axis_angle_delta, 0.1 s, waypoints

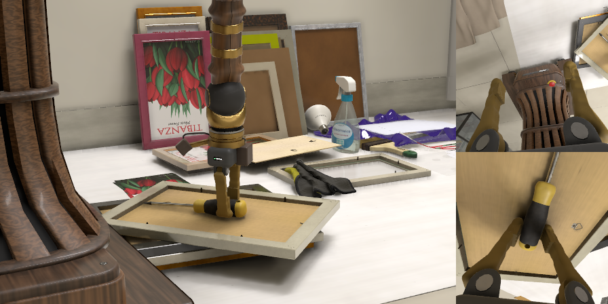R 236 -505 85, 5 -5 -100, 67 -74 7, 31. L 430 -20 456, 0 0 -100, 0 -100 0, 100. Camera -988 97 522, 87 -43 -24, -44 -90 -1

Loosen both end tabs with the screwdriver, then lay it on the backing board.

right position: -0.1 0.0 -0.2; rotation: -0.86 -0.09 -0.51 0.5; gripper: 0.0
left position: 0.1 -0.1 0.0; rotation: 0.97 -0.24 0.03 0.2
